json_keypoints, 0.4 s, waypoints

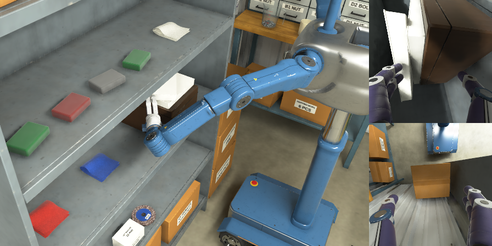R 547 -225 764, 0 0 -100, 0 100 0, 126, tips 0 -75 146, 12 74 147, -12 74 147. L 551 573 560, 61 -76 -22, -14 17 -98, 110, tips 0 64 146, 12 -63 147, -12 -63 147. Camera -98 1558 1492, 35 -69 -64, -87 -49 6
{"right": {"points": [547.3, -224.5, 884.1, 546.9, -297.6, 764.2, 546.9, -151.5, 764.1], "thumb": [0.0, -74.9, 145.6], "index": [11.5, 73.6, 146.7], "middle": [-11.5, 73.6, 146.7]}, "left": {"points": [477.9, 663.8, 586.3, 542.4, 583.5, 496.7, 560.4, 561.7, 623.9], "thumb": [0.0, 64.4, 145.7], "index": [11.5, -62.9, 146.6], "middle": [-11.5, -63.1, 146.7]}}

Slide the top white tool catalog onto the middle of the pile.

{"right": {"points": [547.5, -225.1, 883.9, 547.3, -298.2, 763.9, 547.3, -152.1, 763.9]}, "left": {"points": [473.9, 667.8, 586.4, 538.1, 587.9, 496.0, 556.7, 565.7, 623.8], "thumb": [0.0, 65.1, 145.6], "index": [11.5, -64.5, 146.6], "middle": [-11.5, -63.0, 146.3]}}
